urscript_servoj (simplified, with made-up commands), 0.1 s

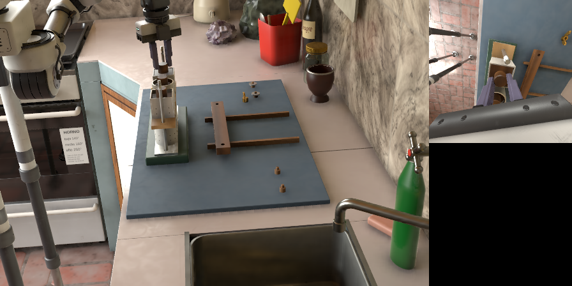R joints -86 106 63 126 -119 -101 20, 559 103 203, 1 0 -100, 92 39 1, 27. Torso joints 669. Base. Camera 641 -1421 767, 3 88 -48, 100 -6 -6
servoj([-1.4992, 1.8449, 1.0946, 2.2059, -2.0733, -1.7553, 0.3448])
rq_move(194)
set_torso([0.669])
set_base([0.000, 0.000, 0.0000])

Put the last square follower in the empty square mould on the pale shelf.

servoj([-1.5022, 1.8407, 1.1070, 2.2157, -2.0638, -1.7453, 0.3445])
rq_move(212)
